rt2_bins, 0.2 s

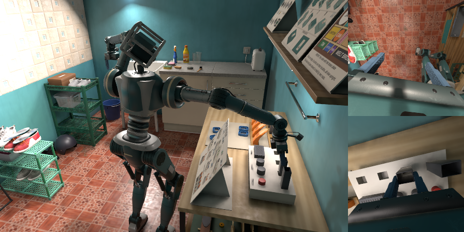R 51 -809 146, 6 -23 -97, -97 -25 0, 39. L 314 474 412, 0 0 -100, 0 -100 0, 110. Base. Camera -1070 -838 870, 79 45 -43, 49 -87 -3

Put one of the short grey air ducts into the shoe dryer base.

0 129 128 124 130 127 128 188 128 128 128 128 128 128 0 128 128 128
